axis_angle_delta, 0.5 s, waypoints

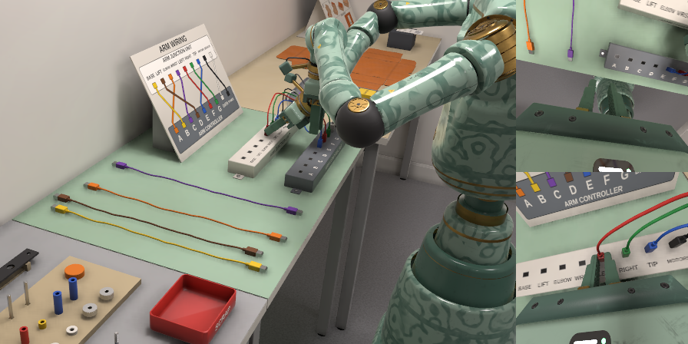R 589 17 58, 71 0 -70, 1 -100 1, 11. L 407 220 180, -1 0 -100, 0 -100 0, 23. Base. Camera 68 1526 729, 30 -84 -45, -92 -38 7

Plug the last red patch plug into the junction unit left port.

right position: 0.0 0.0 0.0; rotation: 0.41 0.91 -0.02 0.3; gripper: 2.3
left position: 0.0 0.0 0.0
